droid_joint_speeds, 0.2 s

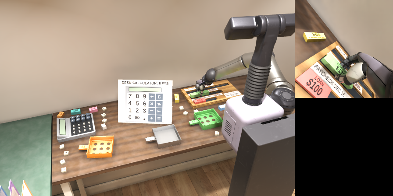R joints 107 24 41 83 -112 -32 79, 619 -100 47, 0 1 -100, 100 1 0, 22, tips 12 21 104, 20 55 105, 5 56 105, -8 36 47. Torso joints 824. Base. Camera -584 558 995, 78 -21 -59, -29 -95 -5

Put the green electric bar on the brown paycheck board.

[-0.07, -0.03, -0.01, -0.04, -0.07, 0.03, 0.07, 0.92, 0.000, 0.000, 0.000, 0.000, 0.000, 0.000, 0.000, 0.000, 0.000, 0.000, 0.000, 0.000, 0.000, 0.000, 0.000, 0.00]
